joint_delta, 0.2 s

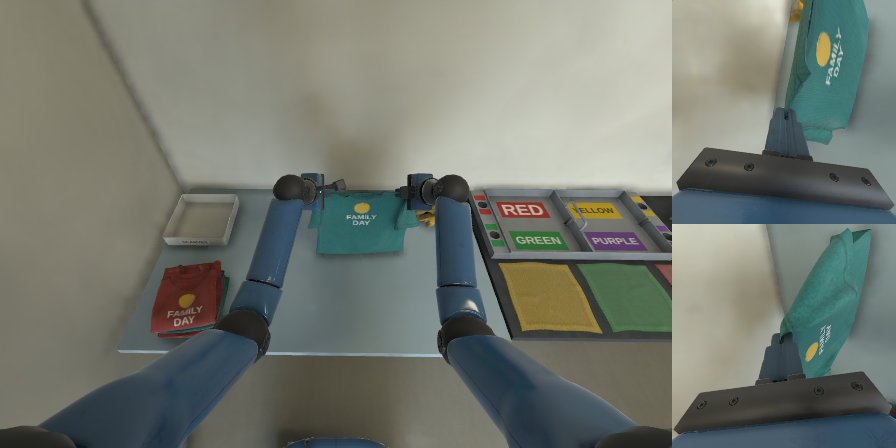R joints 5 30 80 22 -68 -102, 755 -191 335, 67 30 -68, -71 0 -71, 3. L joints -12 33 75 11 -61 93, 759 31 333, 67 -31 -67, -70 0 -71, 3. Torso joints 822. Base. Head 0 50. Camera 108 0 963, 64 0 -77, 0 -100 0

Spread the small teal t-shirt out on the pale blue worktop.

R500499502500499500503 L500499502500499500503 B500500500 E500500
